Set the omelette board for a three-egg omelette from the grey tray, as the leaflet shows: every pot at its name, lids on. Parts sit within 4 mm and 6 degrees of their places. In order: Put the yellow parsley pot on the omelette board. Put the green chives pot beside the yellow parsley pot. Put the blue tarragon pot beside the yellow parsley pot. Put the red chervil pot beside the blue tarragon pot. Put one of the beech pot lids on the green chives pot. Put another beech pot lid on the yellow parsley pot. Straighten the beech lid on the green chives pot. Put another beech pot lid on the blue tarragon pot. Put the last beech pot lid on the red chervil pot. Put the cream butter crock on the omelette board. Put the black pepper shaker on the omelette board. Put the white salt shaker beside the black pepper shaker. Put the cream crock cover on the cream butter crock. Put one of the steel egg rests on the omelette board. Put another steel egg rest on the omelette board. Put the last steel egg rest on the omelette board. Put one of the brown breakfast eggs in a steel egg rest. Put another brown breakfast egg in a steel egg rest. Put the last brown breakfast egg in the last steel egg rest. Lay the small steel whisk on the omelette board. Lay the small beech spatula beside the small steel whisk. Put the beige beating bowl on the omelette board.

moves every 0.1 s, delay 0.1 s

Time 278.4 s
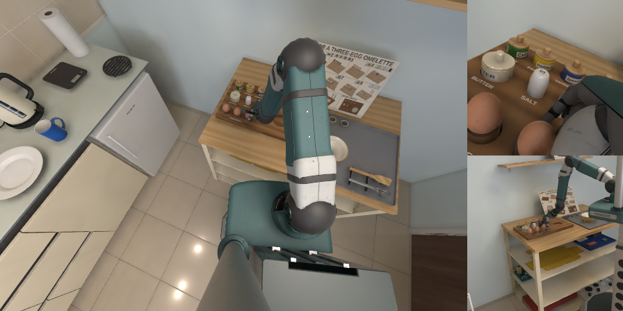C567 R525703396464592513535501594035t515512624i515581625m507543574e540572336

R500485498
R500479497
R500476495500499499500
R500477491
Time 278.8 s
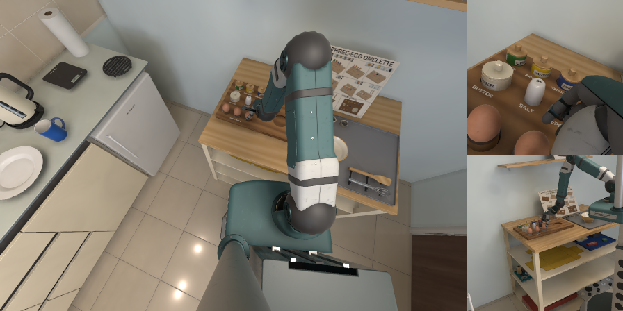C567 R525696396464592513535500594035t515512624i515581625m507543574e540566333

R500482491500499499500
R500488492500499499500
R500494495
hold
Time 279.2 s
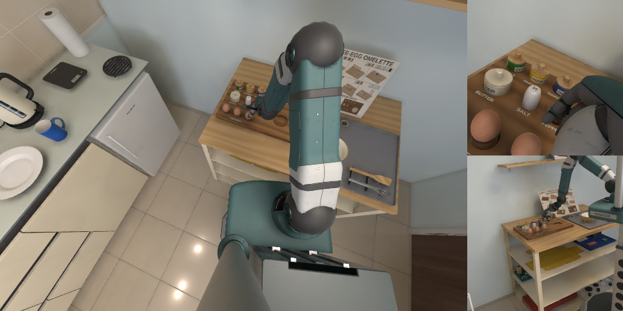C567 R525689392465593513533500594035t515512624i515581625m507543574e541559328

hold
R499504503
R499509505
R499517508
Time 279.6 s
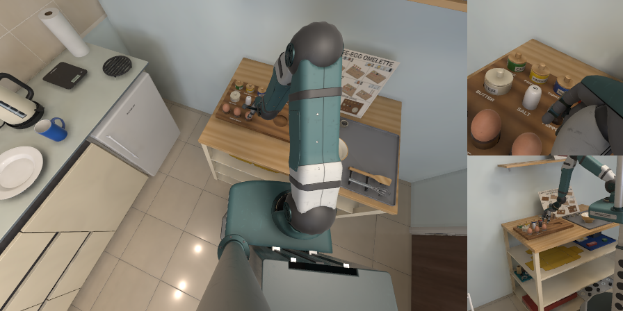C567 R525690393465593512533500594035t515512624i515581625m507543574e541559328

R499522511
R499522508
R500520504
R501515501
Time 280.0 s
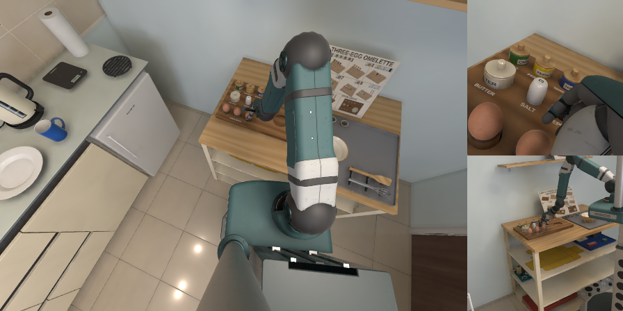C567 R524699396465593512533500594035t515512624i515581625m507543574e540567333

R501510500
hold
hold
hold
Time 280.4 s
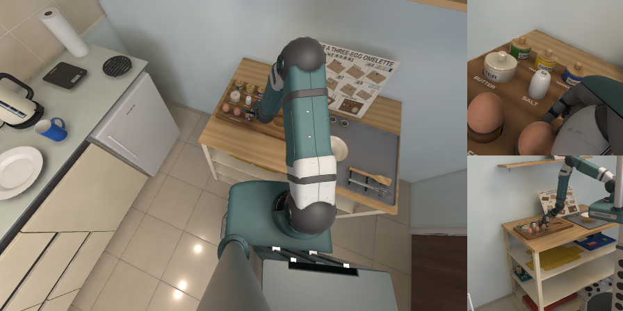C567 R524702396465593512533500594035t515512624i515581625m507543574e540571335

Rt500505500i500495500
R500501500
Rt500505500i500495500
R500500500t500504500i500496500
Ri500496500
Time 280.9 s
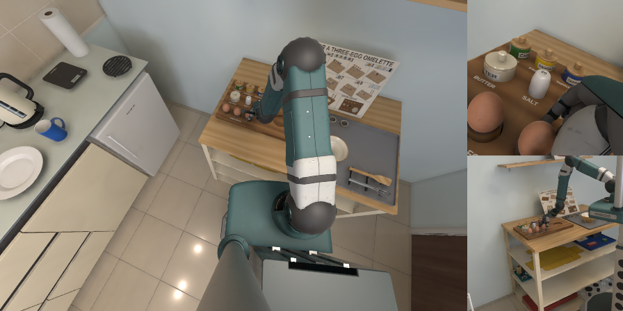C567 R524703396465593512533500594028t515517624i515576625m507543574e540571335

Rt500498500i500496500
Ri500496500
Ri500496500
Ri500496500
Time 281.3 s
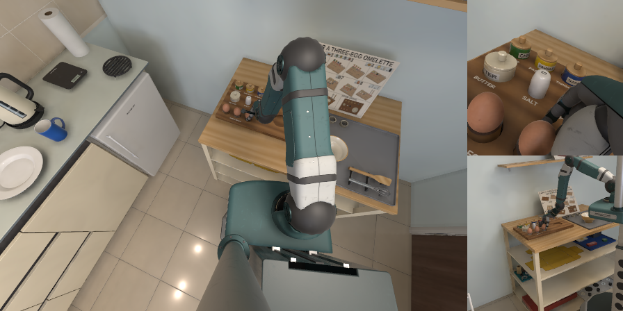C567 R524703396465593512533500594026t515517624i515572625m507543574e540571335

Rt500503500i500499500
Rt501507499i501496499m500500499
Rt501511499i501493499m500500497
Rt501511499i501491498
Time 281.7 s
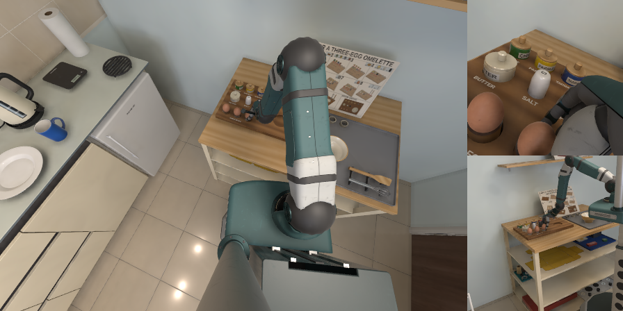C567 R524703396465593512533500594024t515517624i515570625m507543574e540571335

Ri501490498m500500497
Rt500511499i501489498m500500497
Rm500500497
Rt500511498m500500497
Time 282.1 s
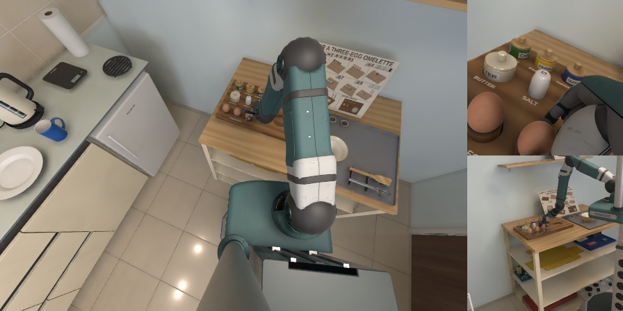C567 R524703396465593512533500594022t515519624i515569625m507543570e540571335

R500498500
R500493500m500500497
R500486500
R501481499
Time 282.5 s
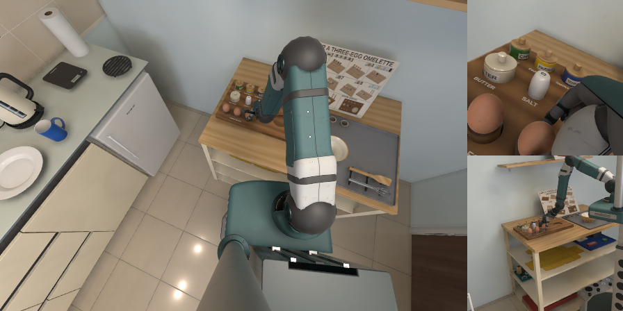C567 R524701396465593512533500594022t515519624i515569625m507544566e540570334

R501485498m500501498
R501498498
R500505499
R500504500
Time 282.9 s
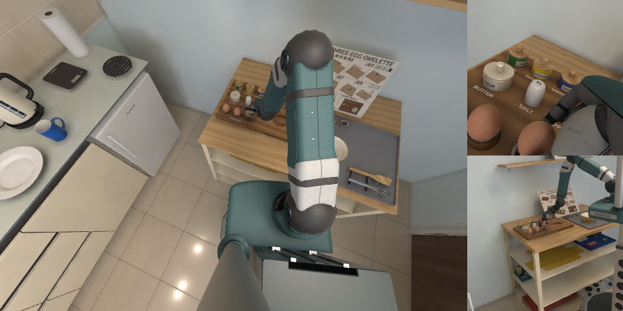C567 R525696396465593512533500594022t515519624i515569625m507544564e540566332

hold
hold
hold
hold
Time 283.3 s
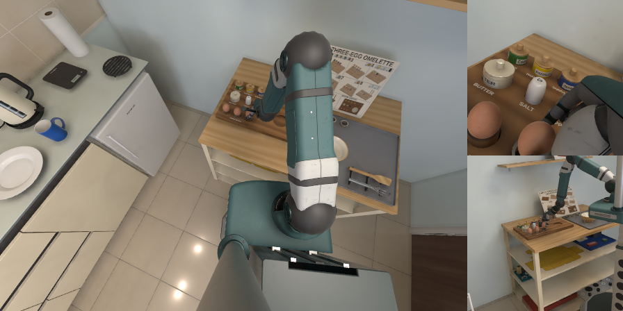C567 R525698395465593512533500594022t515519624i515569625m507545563e540567333

R500501501499499499500
R500502501498498498500
R499502501498498498500
R499501501498498499500
R499501501498499499500
